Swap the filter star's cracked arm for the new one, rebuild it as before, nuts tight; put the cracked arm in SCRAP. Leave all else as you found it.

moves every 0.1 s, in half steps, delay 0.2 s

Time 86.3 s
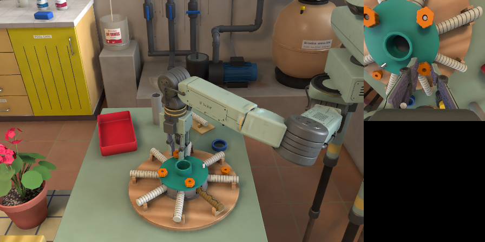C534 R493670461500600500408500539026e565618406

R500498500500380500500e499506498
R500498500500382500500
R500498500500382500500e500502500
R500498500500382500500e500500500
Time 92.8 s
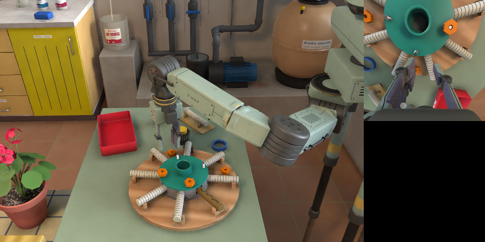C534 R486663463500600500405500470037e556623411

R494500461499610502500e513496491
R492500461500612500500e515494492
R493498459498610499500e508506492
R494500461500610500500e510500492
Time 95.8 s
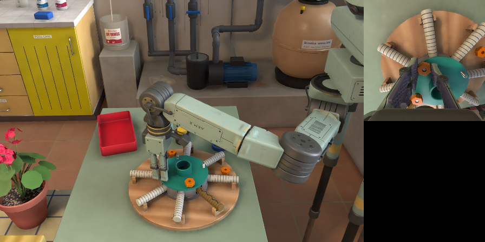C534 R482671441500600500531500595027e562630404

R500500500500498500500
R500500500500494500500
R500500500500492500500
hold
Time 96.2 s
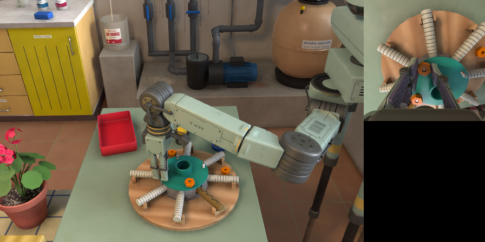C534 R482671441500600500531500595026e562630404

hold
R500500500500450500500
R500500500500400500500
R500500500500380500500
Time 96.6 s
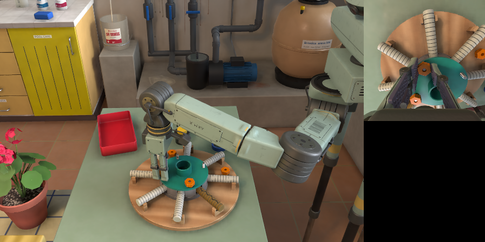C534 R482671441500600500528500596026e562630404

R500500500500382500500
R500500500500382500500
R500500500500382500500
R501500498500382500500
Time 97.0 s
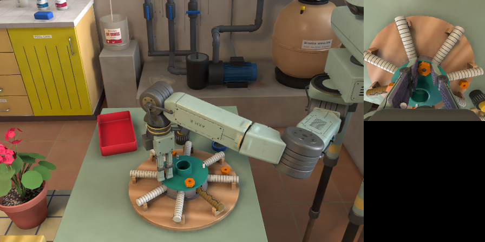C534 R482671441500600500449500586026e563626404

R501500498500380500500
R501500498500380500500
R500500500500382500500
R500500500500380500500
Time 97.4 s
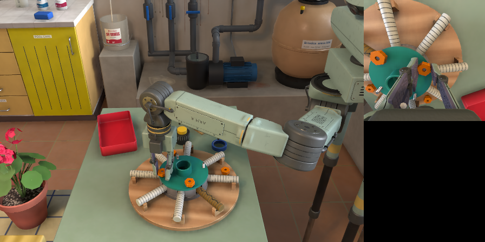C534 R482671441500600500401500514026e564622405

R500500500500378500500e505484504
R501500498500382500500e502496501
R501500498500380500500
R500500500500378500500e501504498
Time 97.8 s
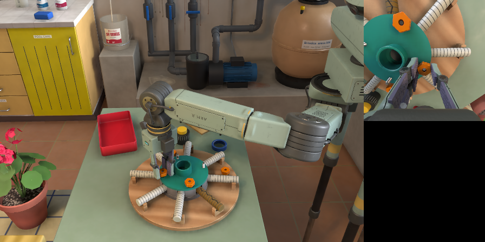C534 R482671441500600500428500431026e565617407

R500500500500382500500
R502500501500382500500e500500500
R500500500500380500500e501506498
R500500500500380500500
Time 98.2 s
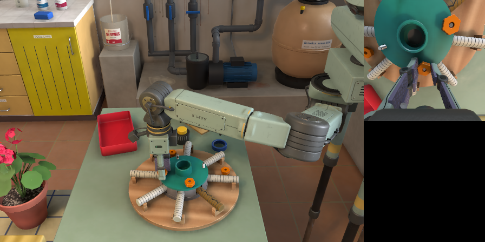C534 R482671441500600500508500400026e565616407

R500500500500380500500e501504498
R500500500500380500500
R500500500500380500500e502496501
R500500500500378500500e501506498
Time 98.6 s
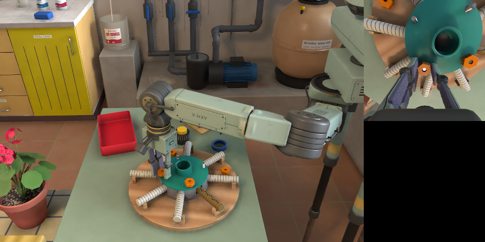C534 R482671441500600500583500444026e565617407

R500500500500380500500
R500500500500382500500
R500500500500388500510e506476508
R500500500500430500507
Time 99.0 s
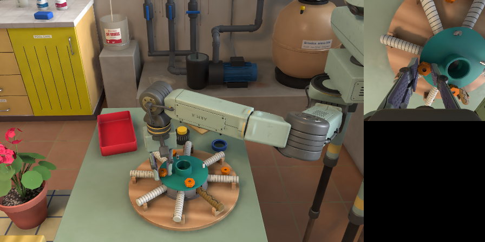C534 R482671441500600500595500531026e566616407

hold
hold
R500500500500508500500
R500500500500550500500
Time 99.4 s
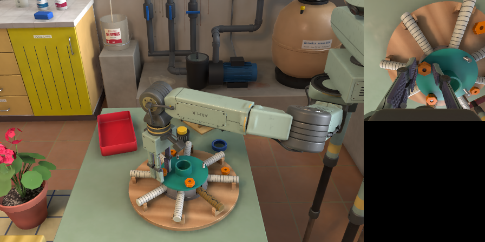C534 R482671441500600500566500575033e566613408

R500500500500594500500
R500500500500614500500
R500500500500618500500
R500500500499620502500
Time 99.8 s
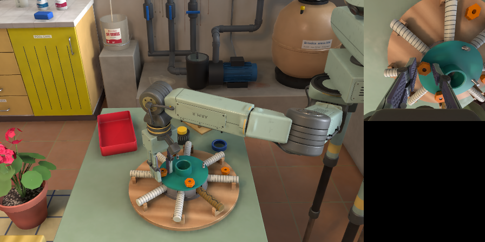C534 R482671441500600500588500547033e566615407

R500500500500622500500
R500500500500620500500
R500502500500620500500
R500502500500618500500
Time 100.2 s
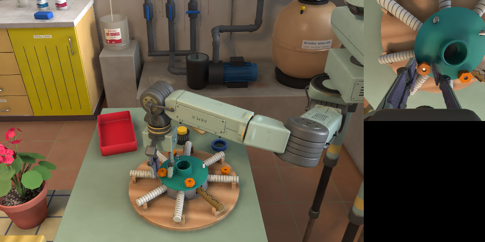C534 R482670441500600500592500460033e565621405

R500500500500618500500
R500500500500618500500
R500500500500620500500
R499500502499616502500e500496500
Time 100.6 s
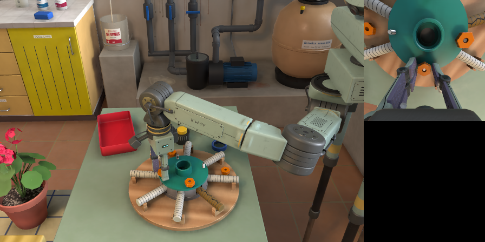C534 R482671441500600500526500403033e563625405

R500500500499616502500
R500500500500618500500
R500502500500618500500e498500501
R500500500498618499500e501488502
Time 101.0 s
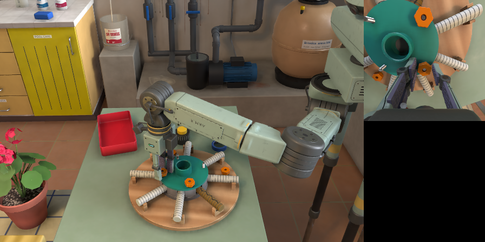C534 R482670441499600500440500420033e563627404

R500498500498620499500
R500500500500618500500
R500502500500622500500e502494501
R500500500500618500500
